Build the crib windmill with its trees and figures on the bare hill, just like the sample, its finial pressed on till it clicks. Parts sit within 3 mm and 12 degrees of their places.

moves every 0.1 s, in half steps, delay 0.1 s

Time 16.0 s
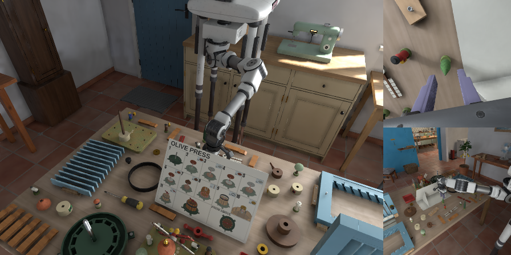C540 R528718443500600500456500410035e576628513

hold
hold
R502522504
R505544506500500498500
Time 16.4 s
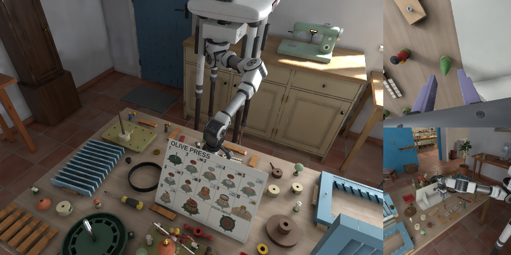C540 R528720443500600500455500410035e576629513

R503564506
R500566500
R500558500
R500540500
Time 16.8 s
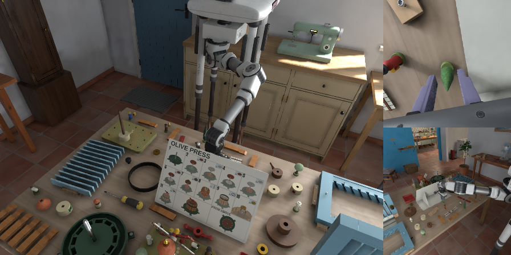C540 R528732444501600500455500410035e575635511

R498520500
hold
hold
R500500500500500500484
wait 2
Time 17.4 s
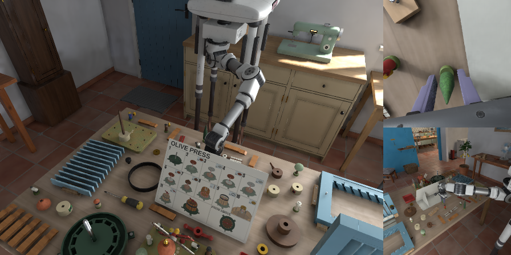C540 R528734444500600500455500411035e575637511

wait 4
R500500500500500500497
hold
hold
R490472505
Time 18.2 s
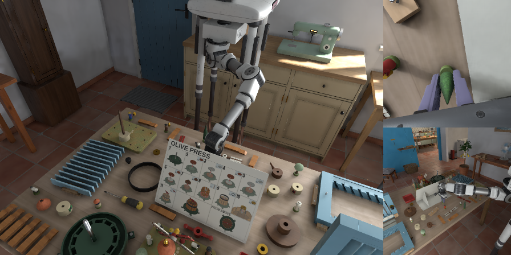C540 R528734444500600500455500411022e575637511

R477444512500498500500
R444430529500496500500
R411438544500494500500
R388456554502492500500
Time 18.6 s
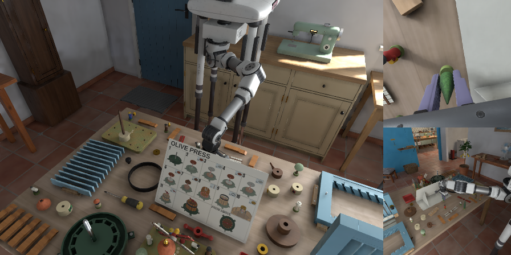C540 R520724448500600500457500410022e572628511

R383472558502492500500
R379484561502492500500
R377490561500492500500
R377496561500490500500
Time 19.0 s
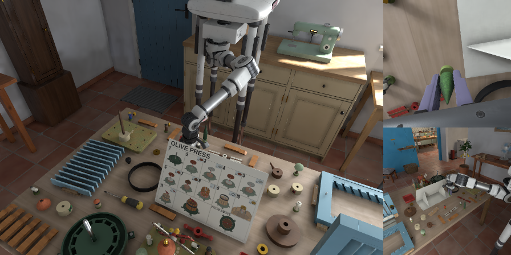C540 R496718459501600500462500407022e560623509

R377500561500492500500
R379500561500492500500
R379500561500492500500
R377500561500492502500
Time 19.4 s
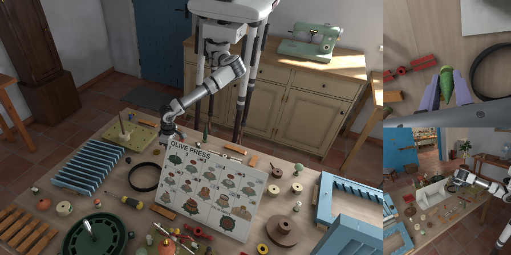C540 R472718471501600500468500405022e543622507

R377500561500492502500
R379500561500492500500
R379500561502492500500
R379500559502492500500
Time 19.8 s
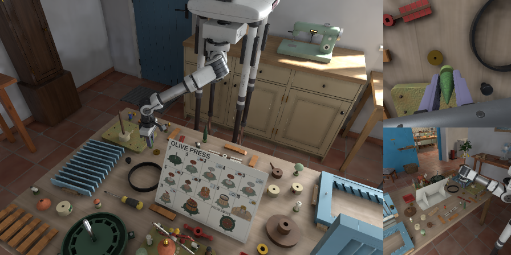C540 R446718484501600500474500404022e523624508

R384500556500492500500
R408500546500494500500
R435500534500494500500
R465500515
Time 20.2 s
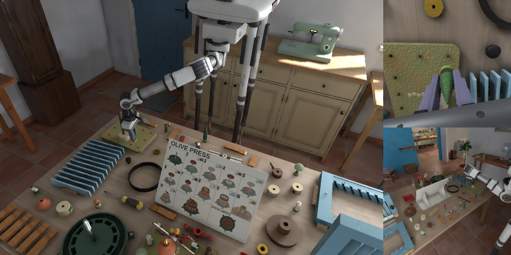C540 R425718494501600500479501402022e506628512

hold
hold
hold
hold
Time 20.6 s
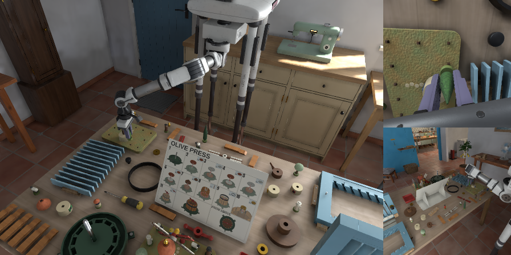C540 R422718495501600500480500402022e505629512

R498520498498500502500
R498540496496500502500
R498550498
R498540498
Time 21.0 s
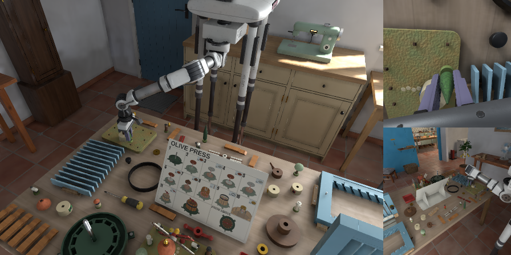C540 R422725495500600499480499402022e504632512

R500526500500508500500
R500514500500518500500
R500506500500536500500
R500506500500552500500
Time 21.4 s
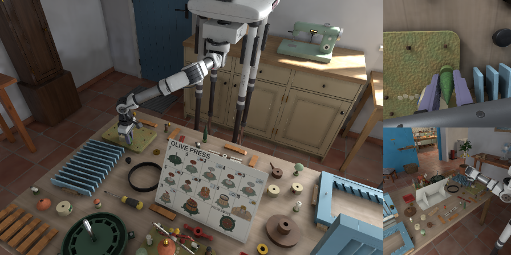C540 R422728495500600499468499405022e503634511

R500506500500564500500
R500506500500568500500
R500506500500568500500
R500506500500568500500
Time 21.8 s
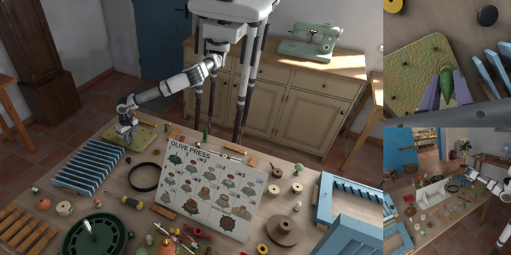C540 R422728495500600499430499429022e504636511

R500506500500568500500
R500504500500568500500
R500504500500568500500
R500502500500568500500
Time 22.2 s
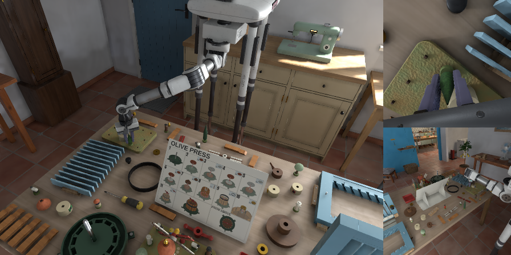C540 R422729495500600499405500469022e505638510

R500500498500566500500
R500500498500558502500
R500502500500524502500
R500506502500490500500
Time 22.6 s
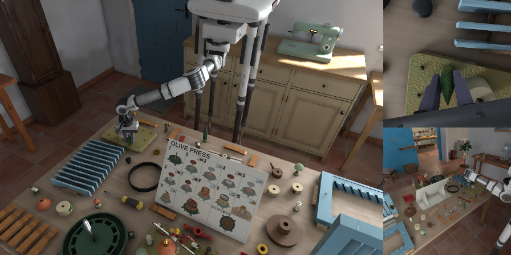C540 R422729495499600499400499504022e506640510

R500506502500480500500
hold
hold
hold
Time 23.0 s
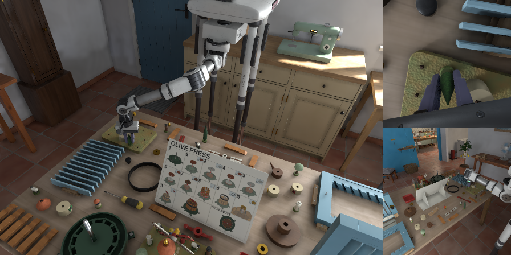C540 R422729495499600499400499495021e506640510

R500502500500500498508
hold
hold
hold
R500500500
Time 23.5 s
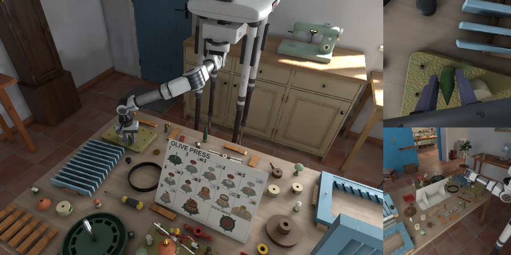C540 R422729495500600499400500495029e505640510

hold
hold
R500476500
R500452500500500502500
R500432500
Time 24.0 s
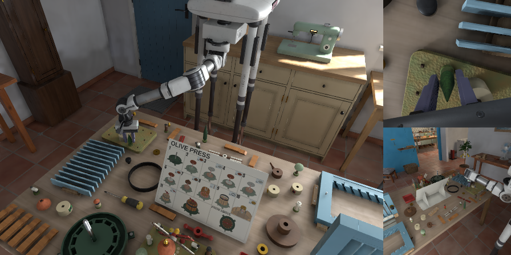C540 R422725495500600499400500495029e506637510

R504430500500502502510
R524440494500512500500
R547456486500524500500
R580476475500540500500
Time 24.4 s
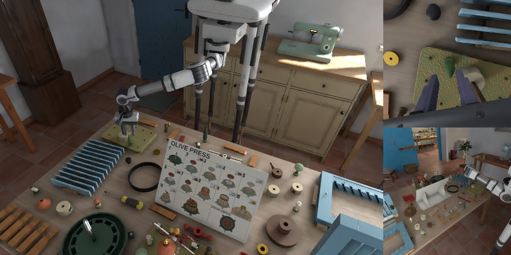C540 R426713494499600499400499503039e513630509

R606490469500554500500
R623500463500564500500
R629500463500568500500
R631500462502568500500
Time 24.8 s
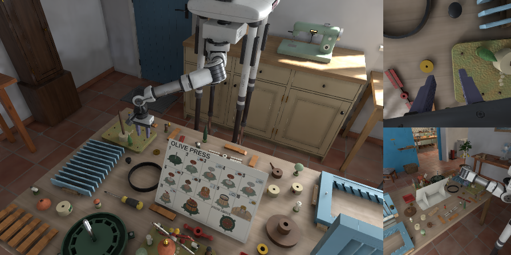C540 R450712487498600499410499544039e535627505

R631500460500566498500
R629502461500566498500
R629500463500568500500
R631500462500568500500
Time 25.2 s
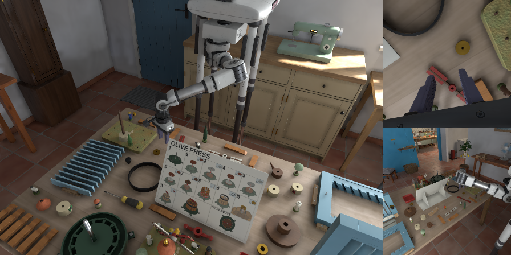C540 R476712479499600500439499580039e559627508

R631500460500568500500
R631500460500568498500
R631502462500568498500
R629502463500568500500
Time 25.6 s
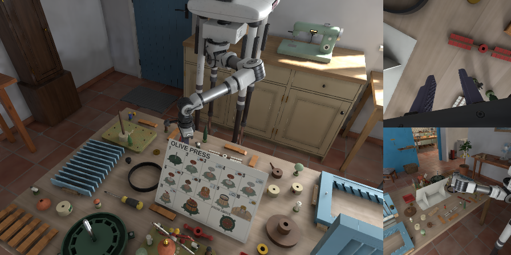C540 R503712471500600500483500598039e579629514

R629504461500568500500
R629508461498568500500
R629514463498568498500
R621524465498564498500
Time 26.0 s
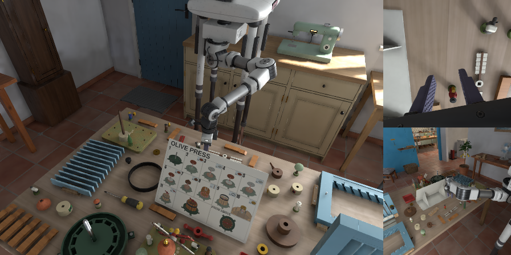C540 R529713464500600500529500596039e594632523

R607536466500556500500
R576544475500540500500
R543544486500524500500
R518530494
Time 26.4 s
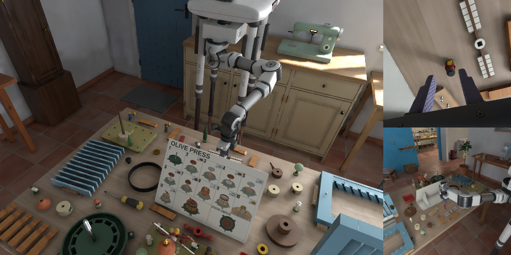C540 R546721459500600500556500583039e600638527

hold
hold
hold
hold
R500520504500502500500
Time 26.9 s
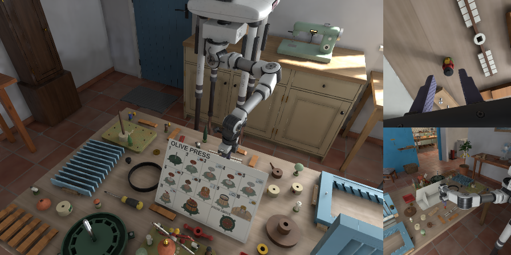C540 R547723459500600500557500582039e600639527

R501544508
R501564506
R500568502
R500558500
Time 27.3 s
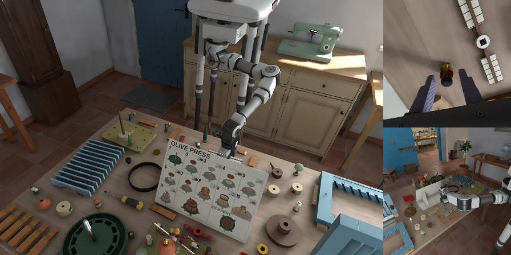C540 R547734460500600500558500582039e600645526

R500542500
R500520500
hold
hold
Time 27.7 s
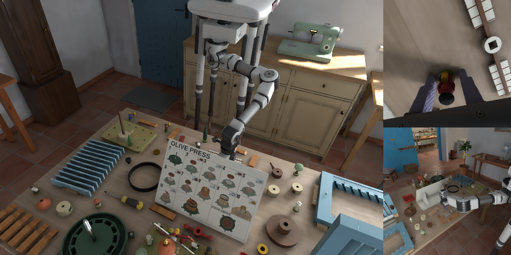C540 R547739460500600500558500582039e599648525

R500500500498500500482
hold
hold
hold
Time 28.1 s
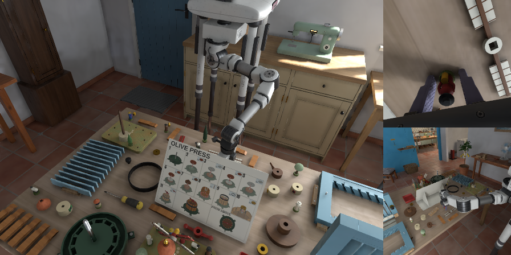C540 R547739460500600500558501582034e600648526

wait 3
R500500500500500500495
hold
hold
R492472505500502500500
R479444512500506500500
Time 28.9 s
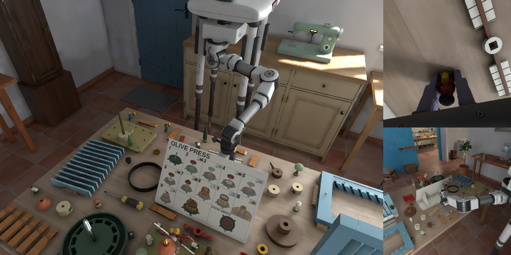C540 R546736460500600499559501581025e600647526

R448430531500518498500
R418438547502528498500
R395454561502534500500
R387470566500536502500
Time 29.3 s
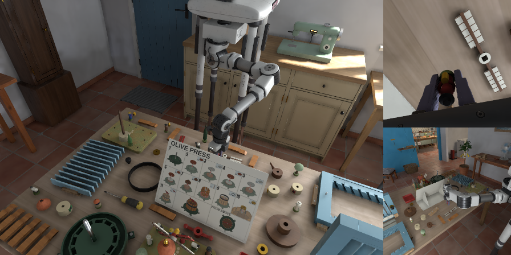C540 R532725468500600500571500570025e597639524

R386484568500538500500
R384490568500540500500
R384496568502540500500
R384498568500538500500
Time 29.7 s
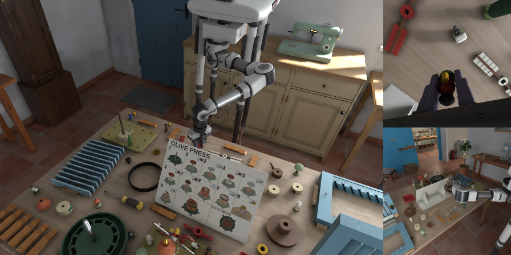C540 R508723482501600500587500549025e587637517

R384500568500538500500
R382500571500540502500
R384500570502540502500
R384500568500538500500
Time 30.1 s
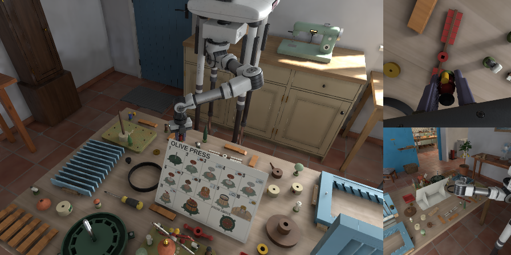C540 R484723496500600500597500523025e570638509

R384500568500538500500
R384500568500538500500
R384500568500540502500e390522482
R384500568500540502500
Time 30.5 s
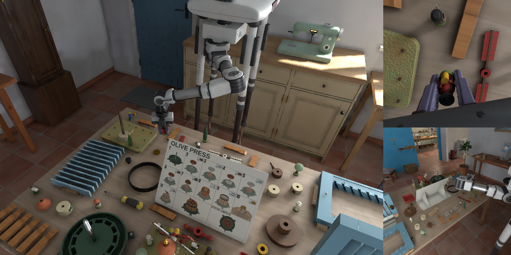C540 R461723510501600500600499496025e547640503

R384500568500538502500
R384502568500538500500
R385500566500538500500
R393500564500536500500
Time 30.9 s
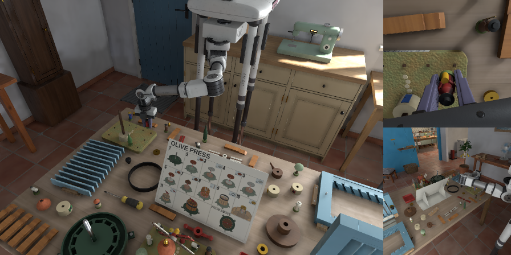C540 R437723524501600500595499469025e522643504

R416498550500528502500
R441498535500520502500
R469498517
R489500507
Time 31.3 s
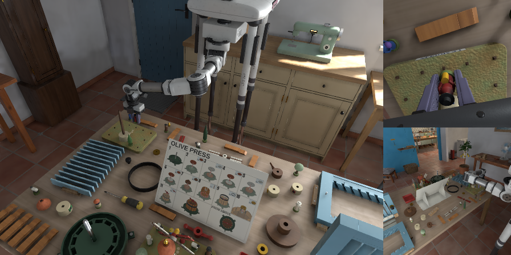C540 R423723532500600500589500455025e508645508

hold
hold
hold
R500520498
R498540498500502502500
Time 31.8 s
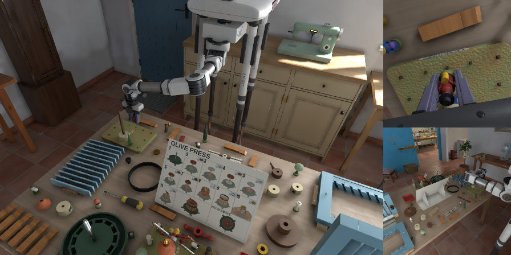C540 R423724532500600500589500455025e508646508

R498550498
R498542498
R500532498
R500524500
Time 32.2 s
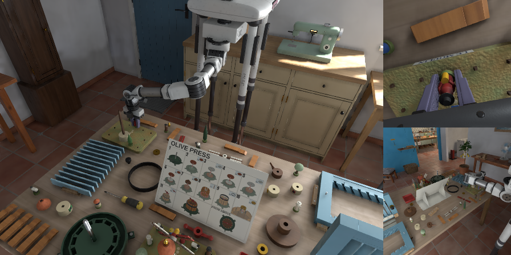C540 R423733531499600500589501454025e507650508

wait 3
R500500500500500500510
R500500500500500500508
hold
hold
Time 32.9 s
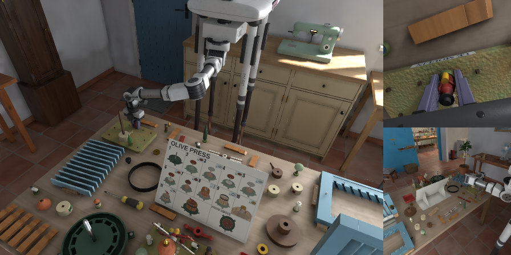C540 R423735531499600500589501454025e507651509

hold
hold
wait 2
R500478500
R500456500
